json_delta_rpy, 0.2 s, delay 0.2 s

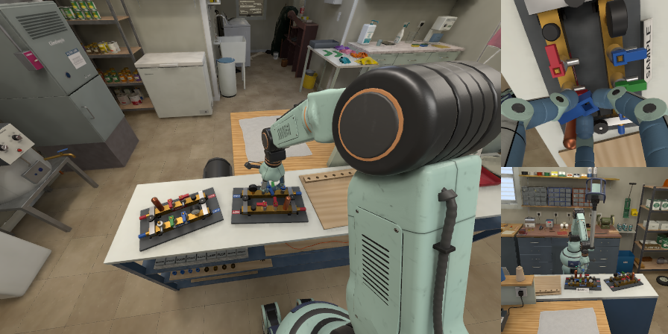R 450 80 151, 0 0 -100, 69 -72 0, 17, tips 0 -15 146, 15 8 146, -15 9 147. Base. Head -6 47. Camera 51 201 715, 68 -7 -73, -11 -99 0

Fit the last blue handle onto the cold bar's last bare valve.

{"arm": {"position": {"x": -4.9, "y": 28.5, "z": 0.7}, "rotation": {"roll": 0.1, "pitch": 0.0, "yaw": 4.0}, "grip": 0.02}}
